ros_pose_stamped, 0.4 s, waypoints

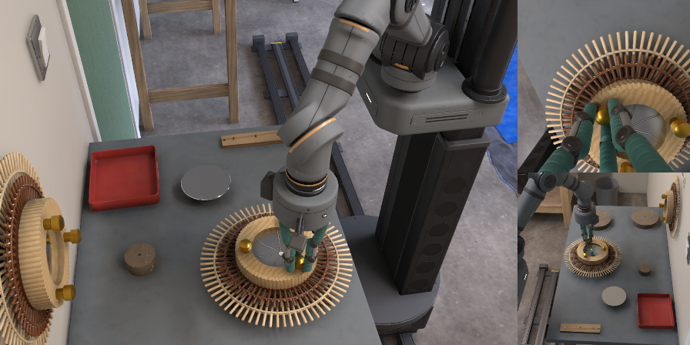R 378 436 98, 0 0 -100, 91 41 0, 20. Camera 544 1011 886, -12 -71 -69, -99 16 0
pose: {position: {x: 0.3779, y: 0.4359, z: 0.0979}, orientation: {x: 0.545, y: 0.838, z: 0.001, w: 0.001}}
gripper: {position: 0.0196}

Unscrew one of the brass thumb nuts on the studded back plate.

pose: {position: {x: 0.3781, y: 0.4360, z: 0.0988}, orientation: {x: 0.087, y: 0.996, z: 0.001, w: 0.001}}
gripper: {position: 0.0104}
